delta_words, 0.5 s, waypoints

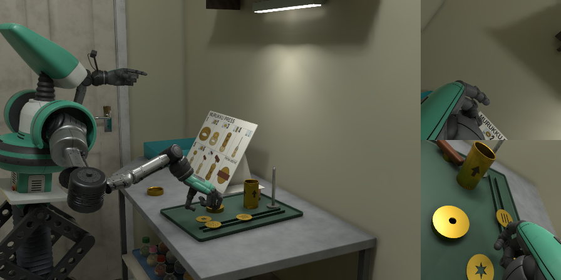R -21 541 1398, 1 100 0, 100 -1 0, 34, tips 15 13 109, 15 80 111, 6 44 74, -10 41 66, -21 39 60. L -304 137 1939, 95 11 -29, -30 11 -95, 58, tips 15 3 124, 15 -96 125, 6 -44 75, -10 -40 66, -22 -39 60. Base. Camera 1424, 0 21 98, 100 0 0

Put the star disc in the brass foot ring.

R down 30 tipaway 0 close 2t501503498i501497497m500500499r500500500l500500500 L right 48 down 100 near 36 tipaway 5 cw 12 tipleft 8 close 10t500492501i500508501m500501498r500500499l501500499 B500500500
